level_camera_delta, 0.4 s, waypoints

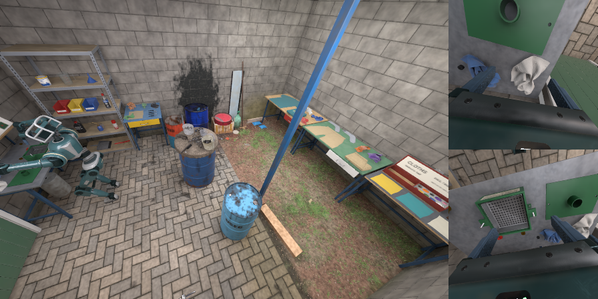R -2138 1261 1308, -16 98 -7, 37 -1 -93, 110. L -2214 1356 936, -13 99 -5, 35 0 -94, 110. Base. Camera 1540, 5 69 72, 100 -7 0

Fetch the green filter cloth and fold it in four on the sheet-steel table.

R500500500 L496523490499500503460 B500500500
